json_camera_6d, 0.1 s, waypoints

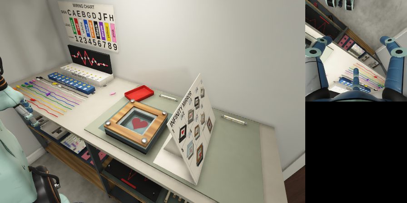R -491 77 537, -3 79 61, -96 -20 21, 127, tips 0 -72 147, 62 36 147, -62 36 147. Base. Camera 1445, 3 -79 -61
{"arm": {"position": [-0.491, 0.077, 0.537], "rotation": [-0.287, 0.576, -0.765, -0.958, -0.198, 0.210], "gripper": 0.127, "thumb": [0.000, -0.072, 0.147], "index": [0.062, 0.036, 0.147], "middle": [-0.062, 0.036, 0.147]}, "base": [0.000, 0.000, 0.000]}

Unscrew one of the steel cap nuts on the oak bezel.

{"arm": {"position": [-0.461, 0.071, 0.548], "rotation": [-0.671, 0.441, -0.596, -0.741, -0.423, 0.522], "gripper": 0.112, "thumb": [0.000, -0.066, 0.147], "index": [0.053, 0.031, 0.147], "middle": [-0.053, 0.031, 0.147]}, "base": [0.000, 0.001, 0.001]}
